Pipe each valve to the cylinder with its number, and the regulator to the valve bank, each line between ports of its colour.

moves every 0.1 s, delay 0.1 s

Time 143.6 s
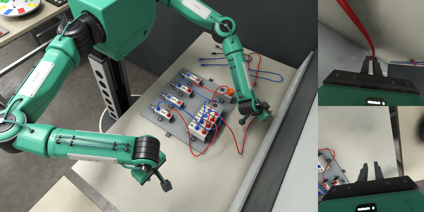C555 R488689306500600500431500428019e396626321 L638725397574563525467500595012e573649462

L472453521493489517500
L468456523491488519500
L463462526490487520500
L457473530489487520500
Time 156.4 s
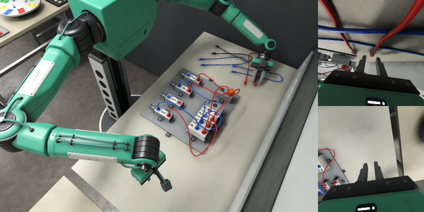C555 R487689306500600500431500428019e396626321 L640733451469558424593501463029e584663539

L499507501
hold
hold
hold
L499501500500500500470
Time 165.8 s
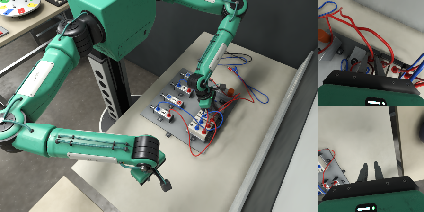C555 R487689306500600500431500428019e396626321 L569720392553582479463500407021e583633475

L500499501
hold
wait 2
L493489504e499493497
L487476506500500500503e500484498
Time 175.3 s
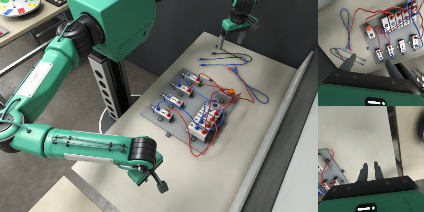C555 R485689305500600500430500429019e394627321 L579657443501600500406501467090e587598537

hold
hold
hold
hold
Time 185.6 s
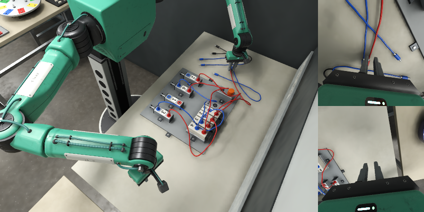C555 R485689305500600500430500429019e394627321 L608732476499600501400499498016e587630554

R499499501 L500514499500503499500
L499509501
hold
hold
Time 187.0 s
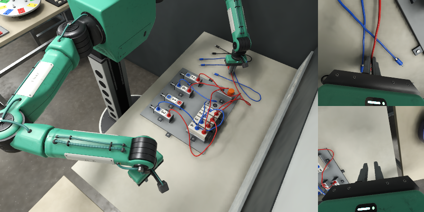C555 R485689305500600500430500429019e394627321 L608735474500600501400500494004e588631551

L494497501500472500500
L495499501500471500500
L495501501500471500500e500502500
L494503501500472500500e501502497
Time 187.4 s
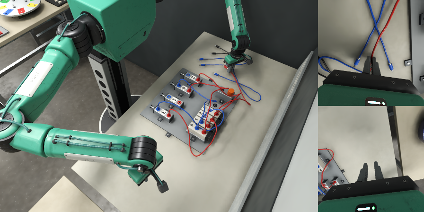C555 R485689305500600500430500429019e394627321 L606734474500600501411500454004e587631553

L494506500500475500500e501504497
L494509500499479500500e501504497
L496507501499487500500
hold
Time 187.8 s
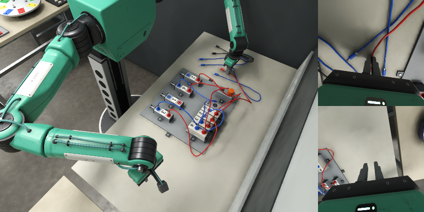C555 R485689305500600500430500429019e394627321 L603736474499600500434500425004e587632552

hold
hold
L500499501500500500510
hold
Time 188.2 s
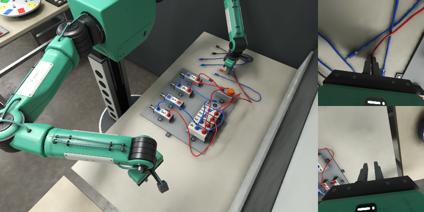C555 R485688305500600500430500429019e394627321 L603737475499600500437499422004e587632553

hold
hold
hold
hold
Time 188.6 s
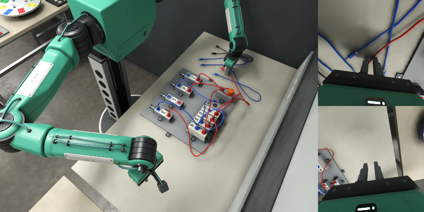C555 R485689305500600500430500429019e394627321 L603737475499600500437499422014e587632553

L499499500
L499494500500500500507
L499484500
L499477501500500499505
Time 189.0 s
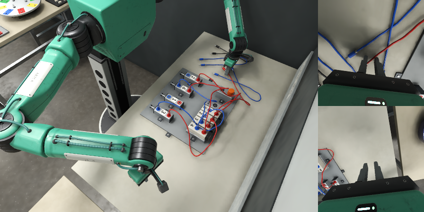C555 R485689305500600500430500429019e394627321 L603736474499600500437499422021e587632553

L499476501
L499482501
hold
L500498500
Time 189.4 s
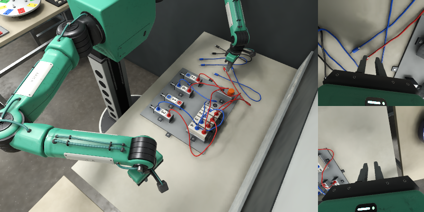C555 R485688305500600500430500429019e394627321 L603727475500600500437500422026e586629556

hold
hold
L498497500503503504500
L498495499506507508500
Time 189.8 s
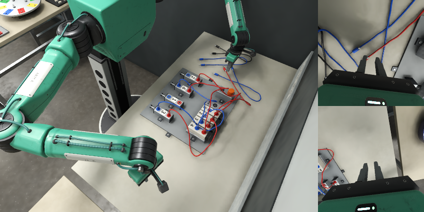C555 R485689305500600500430500429019e394627321 L603727475499600501437500422026e586629556

L499494498510511511500
L499494498514514513503e513497462
L499494497516515514500e514498453
L499494496517516514500
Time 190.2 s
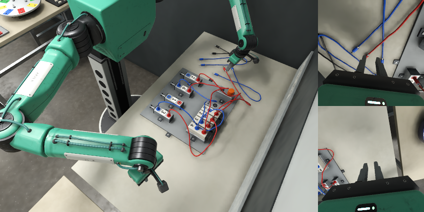C555 R485689305500600500430500429019e394627321 L603725474484597519424500435029e589628546

L499495496518516513500
L499495496519517512504
L499497496520516511500
L499498496520516510500
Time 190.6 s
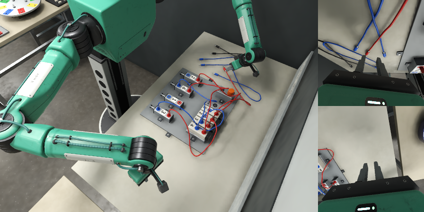C555 R485689305500600500430500429019e393628321 L603723471475583549411500455033e593630525

L500498495520516508500
L501498496519514506500e495511449
L501499497515511504500e494509459
L500499498510508502500
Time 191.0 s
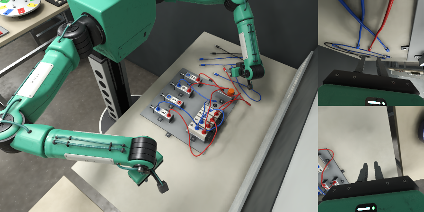C555 R485689305500600500430500429019e393628321 L603723469480562576403499475033e592634504

L500499501505504501500
L500500502
hold
hold
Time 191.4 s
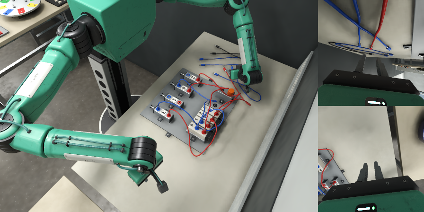C555 R485689305500600500430500429019e393627321 L603723469483557581402500480033e591636497

hold
hold
hold
L499500502
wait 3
L498504510
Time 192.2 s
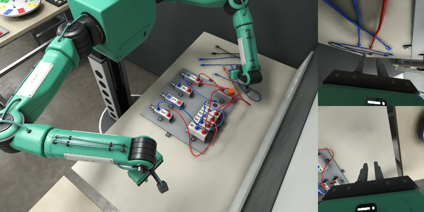C555 R485689305500600500430500429019e393627321 L603723469483557581402500480033e591636497

L496509519500499500496
L495513527
L495515529500498499496
L495518525
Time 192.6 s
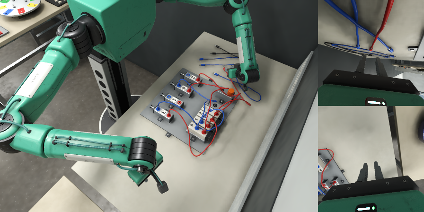C555 R485689305500600500430500429019e393627321 L602726475483557581402500479029e592637502

L496518518500499500500
L497517510
L499513504e498508494
L499507501
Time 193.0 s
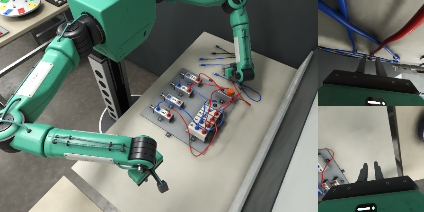C555 R485689305500600500430500429019e393627321 L601733483482557580403500478028e592641507

hold
hold
hold
L500501500499499500473
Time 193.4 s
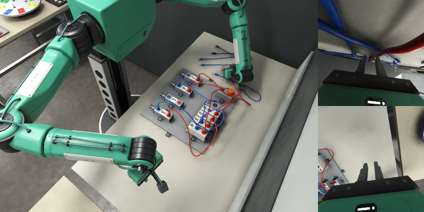C555 R485689305500600500430500429019e393627321 L601736483481557580403500477027e592642506

hold
hold
hold
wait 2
L499489501
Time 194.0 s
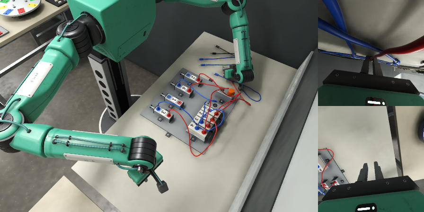C555 R485689305500600500430500429019e394627321 L601736483481557580403500477012e592642506

L497476499498500499500
L492463494494499498500
L486455490490497498500e504468521
L482450486487496497500e503465527
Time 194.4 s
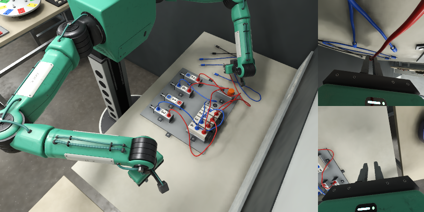C555 R485689305500600500430500429019e393627321 L598725481481562576403500476011e593635511

L479449483485495496500e500467527
L479451483485495496500e498470526
L478452481484495496500
L472458476482494494500
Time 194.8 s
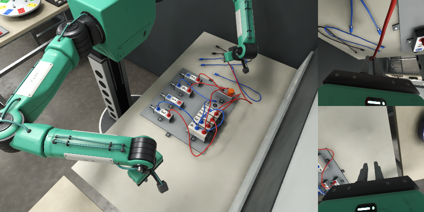C555 R485689305500600500430500429019e393627321 L590704474481578560405500470011e593620523

L466466470481494493500
L461481466481494493500e498490505
L457493462480493492500e500495498
L455500460480493491500e501498490
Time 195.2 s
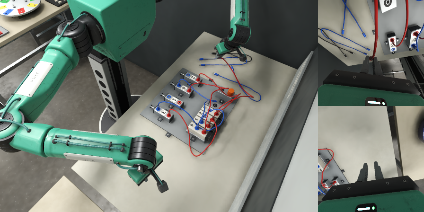C555 R485688305500600500430500429019e393627321 L575692461487593534408501462011e592613531

L455502459480494491500e502500484
L456502460480494491500e502500478
L456501460480494491500e502500471
L456501460481494490500e502501462
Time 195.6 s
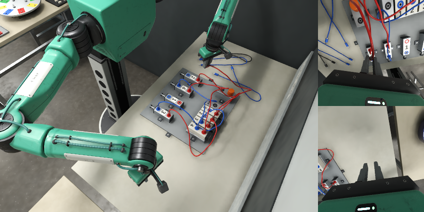C555 R485688305500600500430500429019e394627321 L556692443498600504412501453011e592612525

L457503460481494489500e500503453
L459508461481494488500
L460516463481495487500
L464526467482495487500
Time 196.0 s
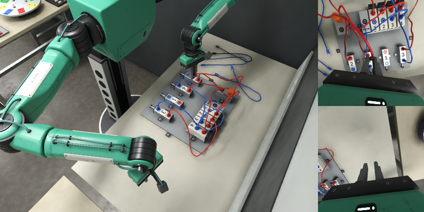C555 R485689305500600500430500429019e394627321 L538695427515596478416501445011e592613506

L469534472482495488500
Re503499499 L476539479485495490500e485545450
L483539486489497492500e485542463
L491533494e489532480
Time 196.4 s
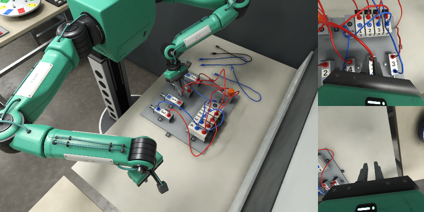C555 R485689305500600500430500429019e394627321 L525709415532585458421500439011e586629480

L497525500498499498500e495522493
L500514502e498510498
L499505502500500500500e498503498
Le500500500
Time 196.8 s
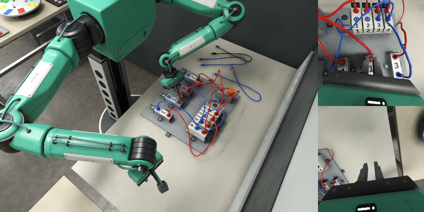C555 R485689305500600500430500429019e394627321 L524718414535583456422500438011e583639475

hold
hold
L500503501
L500506501
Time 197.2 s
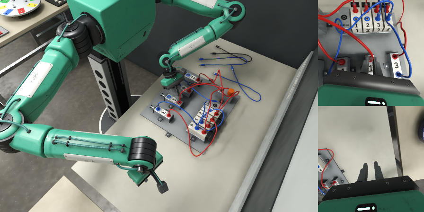C555 R485689305500600500430500429019e394627321 L524718414535583456421500438011e583639475

L500506501
L500505501
L499504502
L499503502
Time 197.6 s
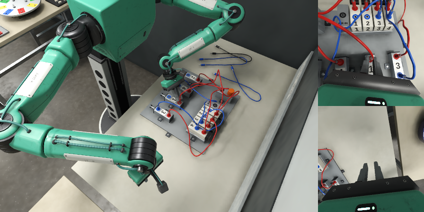C555 R485689305500600500430500429019e394627321 L524721414535583456421500438011e583641475

L500502502
L500502501
hold
hold
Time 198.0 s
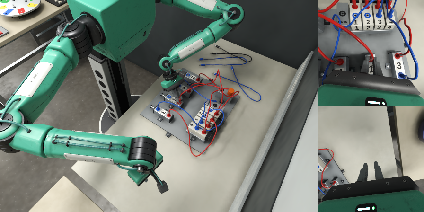C555 R485689305500600500430500429019e394627321 L524722414535583456421500438011e583642475

hold
L499503501
L499507501
L500510501
L500511501e499503499
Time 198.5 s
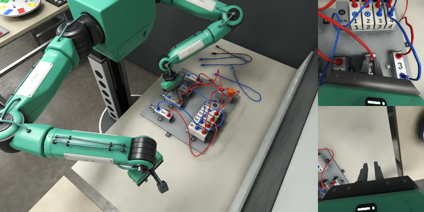C555 R485689305500600500430500429019e394627321 L524724414535582456421500438011e582643475

L500512501503500503500e499502500
L500512500504500504500e500503502
L499513501500500500500e499509500
L499514502496500496500e496515497
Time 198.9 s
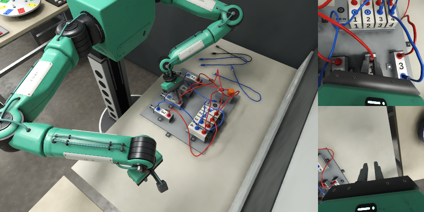C555 R485688306501600500430500429019e394627321 L524725414534583456422500438012e582643475

L499513502499501499500e497510499
L499513502504501504500e501501502
Le501500502
hold
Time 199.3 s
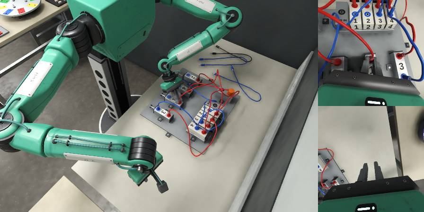C555 R485689305500600500430500429019e394627321 L524725414537580453421500438012e582645474

L499512502504500503500
hold
hold
L499508502
L499504502
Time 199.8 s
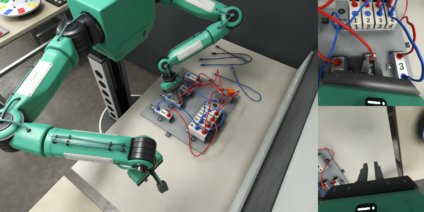C555 R485689305500600500430500429019e394627321 L524725414536581454422500438011e582644474

L499501502
L499498502
hold
hold
